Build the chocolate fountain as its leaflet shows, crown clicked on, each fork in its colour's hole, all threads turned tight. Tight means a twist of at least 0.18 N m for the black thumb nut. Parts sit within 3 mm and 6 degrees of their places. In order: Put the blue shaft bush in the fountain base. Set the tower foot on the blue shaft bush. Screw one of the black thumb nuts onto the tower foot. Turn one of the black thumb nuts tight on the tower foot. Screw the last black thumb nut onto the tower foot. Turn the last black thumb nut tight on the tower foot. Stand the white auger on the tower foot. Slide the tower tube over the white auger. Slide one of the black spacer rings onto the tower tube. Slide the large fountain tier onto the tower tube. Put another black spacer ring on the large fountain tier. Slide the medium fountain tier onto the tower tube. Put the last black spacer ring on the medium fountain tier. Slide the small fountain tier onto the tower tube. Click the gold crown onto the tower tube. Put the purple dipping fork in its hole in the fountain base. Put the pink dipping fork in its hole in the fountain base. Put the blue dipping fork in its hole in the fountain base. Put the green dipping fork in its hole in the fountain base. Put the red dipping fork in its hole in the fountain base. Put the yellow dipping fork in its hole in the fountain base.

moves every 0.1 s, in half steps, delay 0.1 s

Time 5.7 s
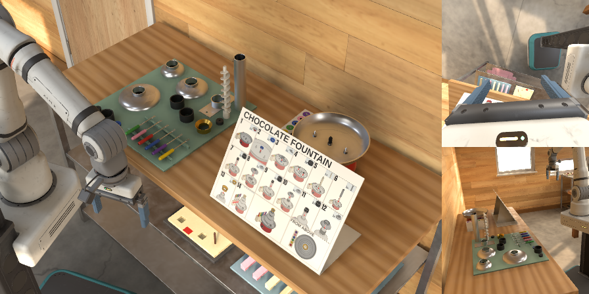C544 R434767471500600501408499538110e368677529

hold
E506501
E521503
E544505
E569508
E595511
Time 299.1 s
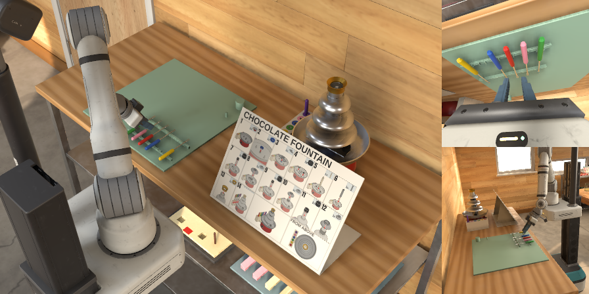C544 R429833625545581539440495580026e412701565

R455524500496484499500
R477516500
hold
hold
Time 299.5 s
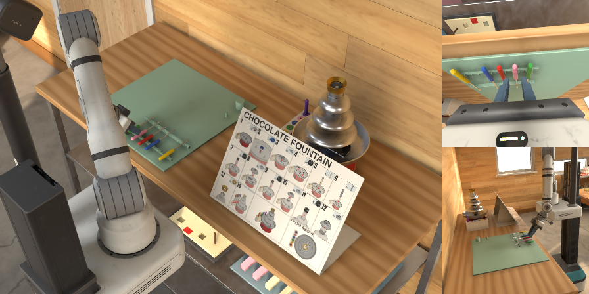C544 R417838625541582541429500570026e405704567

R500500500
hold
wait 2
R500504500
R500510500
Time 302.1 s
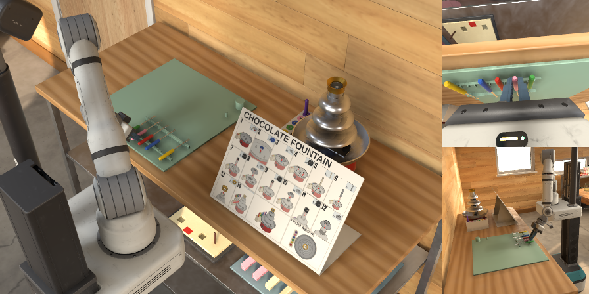C544 R417845625541582541429500570011e404710571

R520448500504506501500
R538428502510518504500
R555416502518530510500
R572408502531548517500
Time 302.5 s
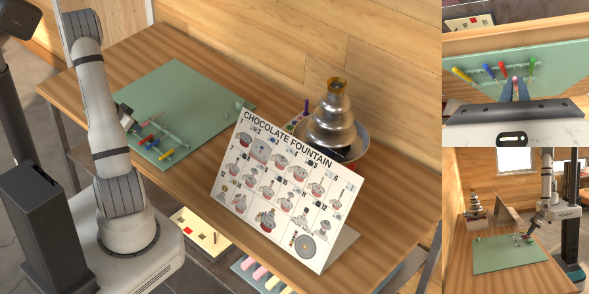C544 R422834625542581541434496575011e408702565

R581406502542564526500
R583404502551576531500
R586406502556584534500
R592420502559588534500
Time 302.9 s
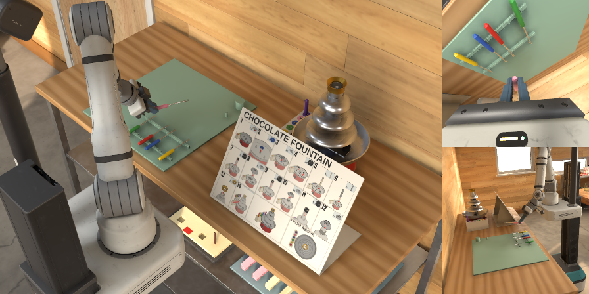C544 R438814626547576545476462589011e419690551

R600436502561590533500
R610458500558590530500
R619478500556590528500
R624490500558592527500
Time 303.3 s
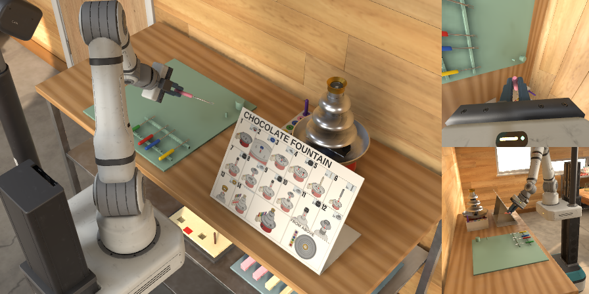C544 R460800626558570542544430557011e428685544

R627498498559592526500
R627500498562588523500
R627500498564588519500
R627498498568588514500
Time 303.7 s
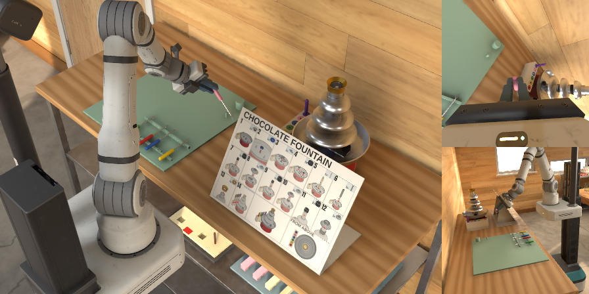C544 R488799626568567528573434481011e437689550

R626500499569584510500
R626500499566578507500
R626498499561572504500
R626498499551560500500
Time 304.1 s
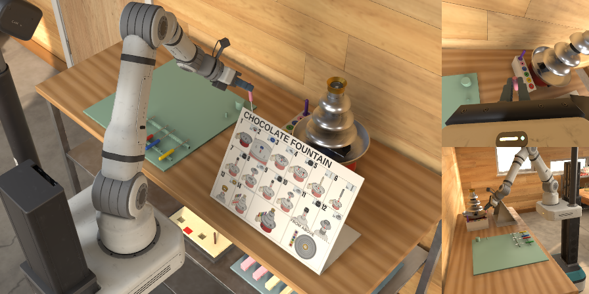C544 R512798626575564516549463421011e449695556

R623500499538544496500
R613504500525530494500
R598506502514518494500
R571508503507510496500
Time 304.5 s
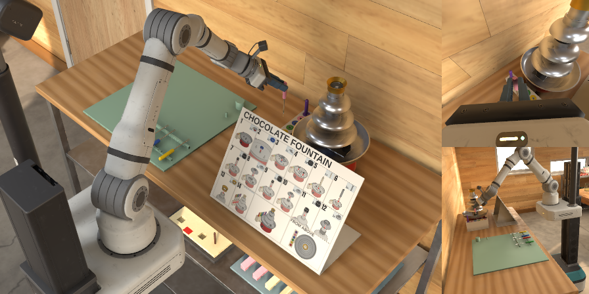C544 R542798626580560505509496400011e462703560

R544510502504506496500
R521510501
R504510501
hold
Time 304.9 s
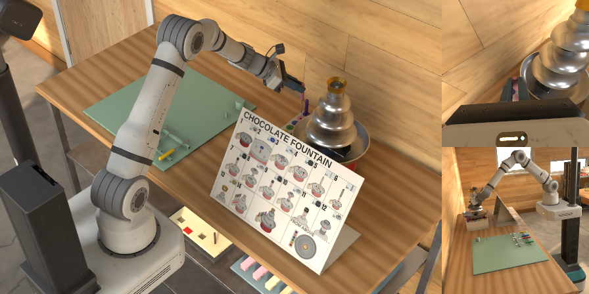C544 R554800626582557503503500400011e468708563

hold
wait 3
R500500500
R500504500
R500506500
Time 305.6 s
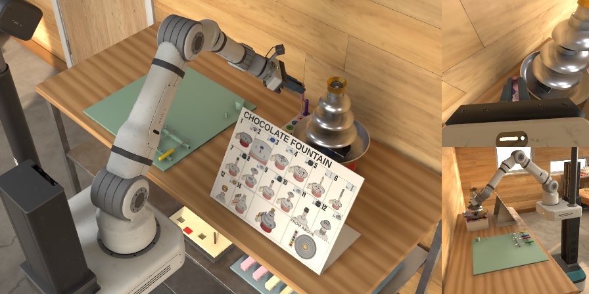C544 R554801626582557503503500400011e468708563

R499508499
R499508499
R500510500
R500510500
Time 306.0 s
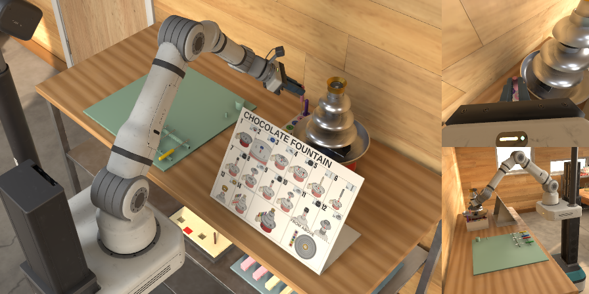C544 R553802626582557503503500400011e468709564

R500508500
hold
hold
hold
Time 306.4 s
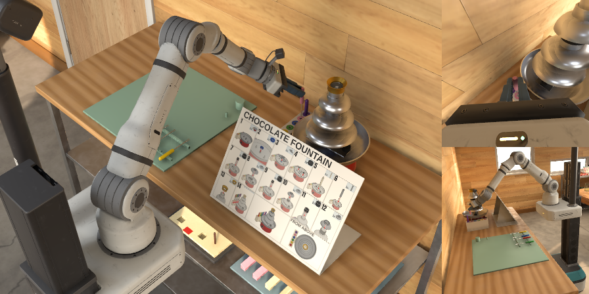C544 R553804626582557503503500400011e469710564

R500508500
R500518500
R500534500
R500546500
R500552500
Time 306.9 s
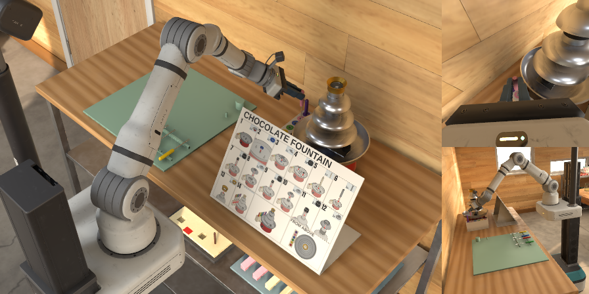C544 R553808626582557503503500400011e470712566

R500548500
R499538499
R500526500
R500514500
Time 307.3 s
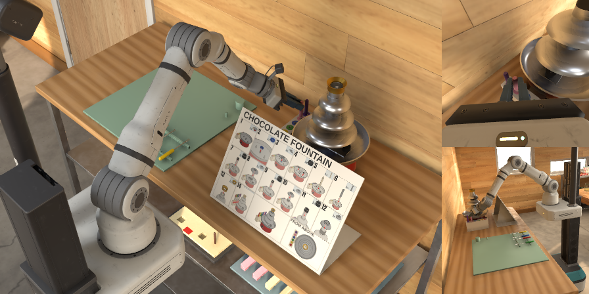C544 R554819626582557503503500400011e472718570

R500506500
hold
hold
R500502500501500501510
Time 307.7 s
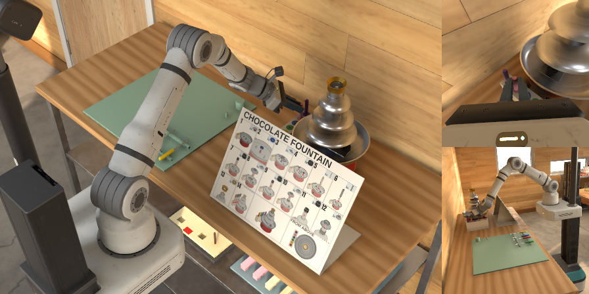C544 R554820626582557503503500400011e472719570

R500502500501500501508
hold
R500502500
hold
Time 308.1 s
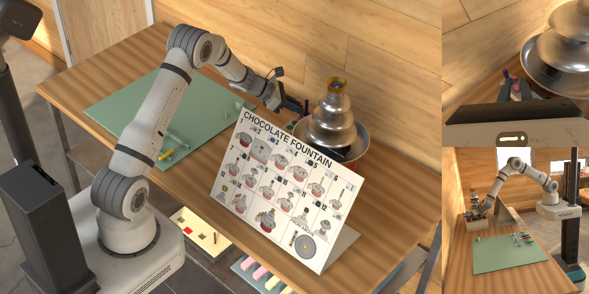C544 R554821626582558503503501400019e472719570

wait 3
R496492499
R487484499497498500500
R466476497487490501500
R442474496475478503500
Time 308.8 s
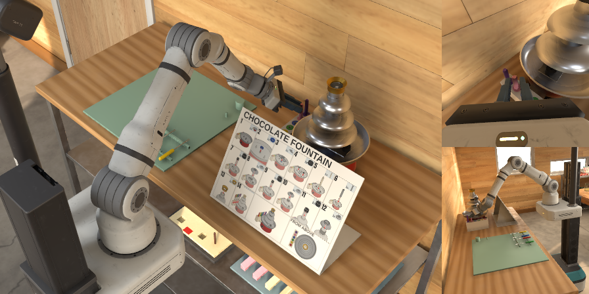C544 R552819626581558503505498400019e471718570

R415482494458460503500
R397492490443444503507
R384502488432434503500
R378510488425426501500
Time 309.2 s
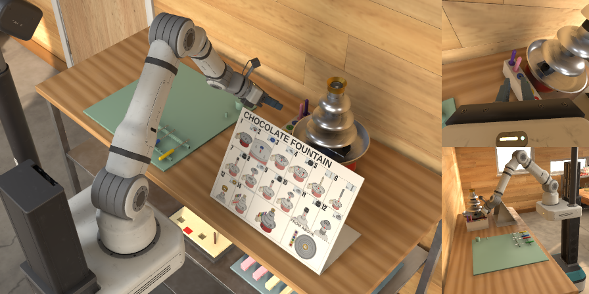C544 R532816624578561510538465414026e462708566

R376518488424420497500
R376520488425416496500
R376520488426416494500
R376522488429414491500
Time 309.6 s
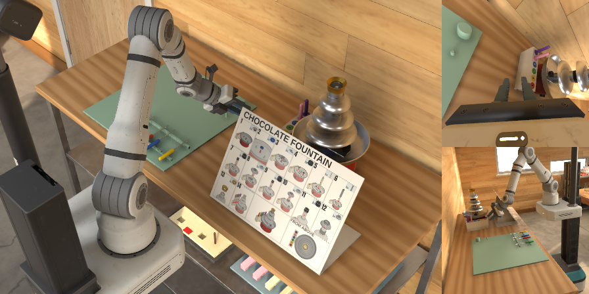C544 R508819622573566518568433470026e450701564

R376524488429410488500
R376522488432410486500
R376524488436408484500
R376524488438406483500
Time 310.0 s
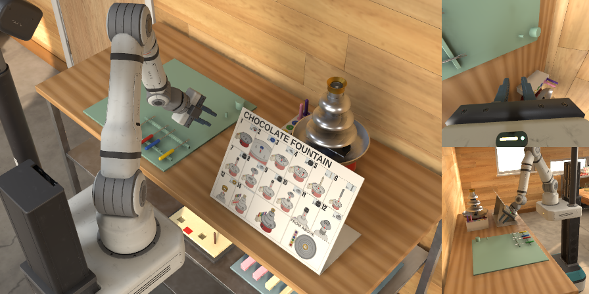C544 R478824618563573529548435560026e438697562

R376526488441404480500
R374528487443402477500
R376532488446402477500
R383534490452408477500
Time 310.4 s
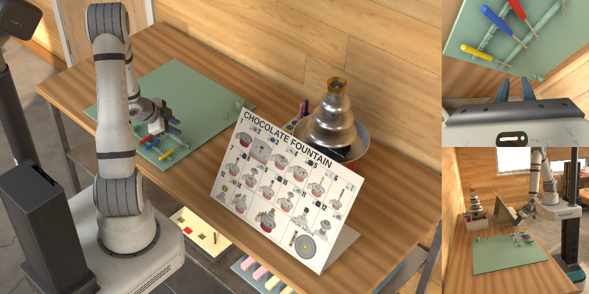C544 R451829615551578537479469593026e425696561

R401534491463424480500
R422532493473442484500
R453526496483464491500
R477518497492484497500
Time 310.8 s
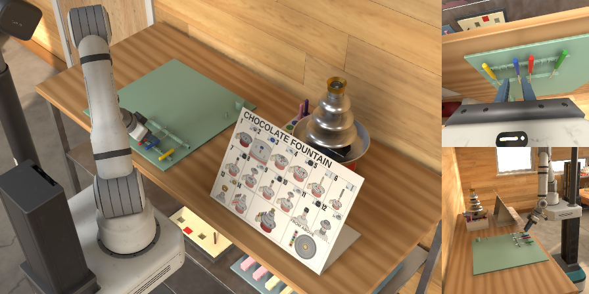C544 R431836613541581541432498573026e414699563

R493508499497494500500
hold
hold
hold
hold
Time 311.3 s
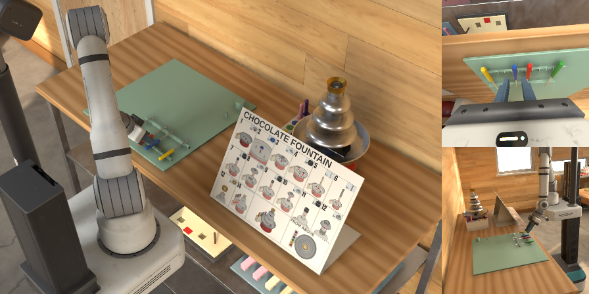C544 R430838613540582541429500570026e412700564

R500504500
R500510500
R500518500
R500522500
R500524500
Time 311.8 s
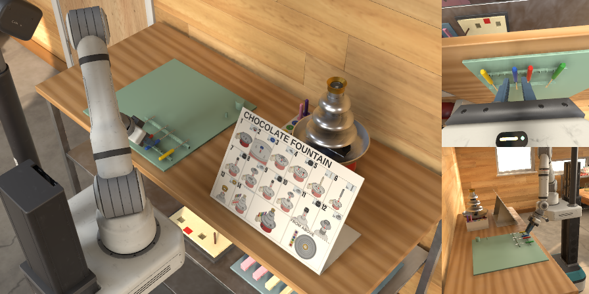C544 R430840612540582541429500570026e412702566

R500522500
R500516500
R500510500
hold
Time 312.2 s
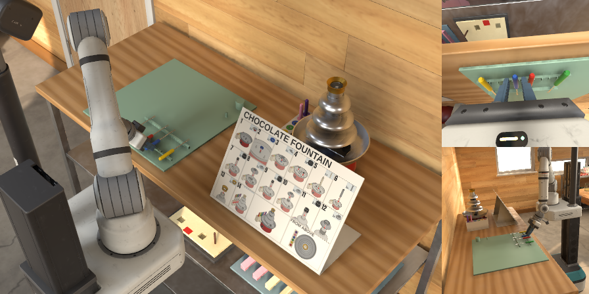C544 R430845613540582541429500570026e411706570

hold
R500500500500502500474
hold
hold
